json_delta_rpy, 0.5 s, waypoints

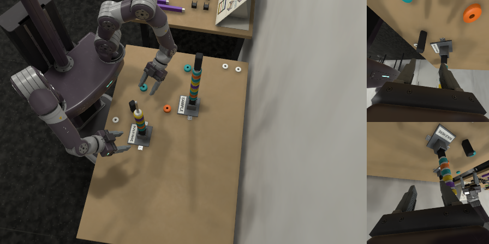R 415 -109 273, 26 65 -71, -93 37 -1, 60. L 288 175 172, 0 -71 -70, 100 0 0, 60. Base. Camera 845 -329 1568, -21 32 -93, 78 63 4

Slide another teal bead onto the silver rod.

{"right": {"position": {"x": -0.2, "y": 0.5, "z": 0.1}}, "left": {"position": {"x": -80.2, "y": 60.4, "z": -118.0}, "rotation": {"roll": 0.3, "pitch": 0.0, "yaw": -5.1}}, "base": {"forward": 0.1, "left": -0.2, "turn_left": 0.0}}
